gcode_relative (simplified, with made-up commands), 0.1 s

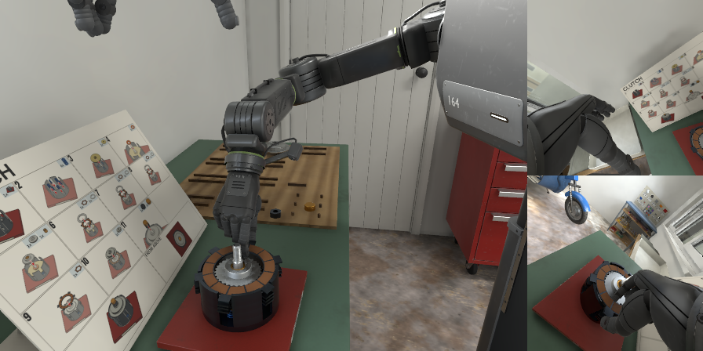R 487 37 87, -2 -5 -100, 29 95 -6, 16, tips 13 19 104, 13 57 105, 6 38 53, -9 36 47, -18 35 42. L 538 224 420, 0 0 -100, -100 0 0, 81, tips 13 10 103, 18 -89 104, 3 -90 105, -11 -90 102, -24 -88 86. Base. Camera 477 526 410, -4 -92 -38, -100 5 -3

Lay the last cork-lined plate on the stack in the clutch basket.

T1 G91 G1 X0.0 Y0.0 Z0.0 A0.0 B0.0 C0.0 S24.7
T1 M100 (thumb) 0.0 -1.9 0.0
T1 M100 (index) 0.1 3.2 0.3
T1 M100 (middle) 0.0 0.0 2.5
T1 M100 (ring) 0.1 -0.6 1.5
T1 M100 (little) -0.2 -0.5 1.6
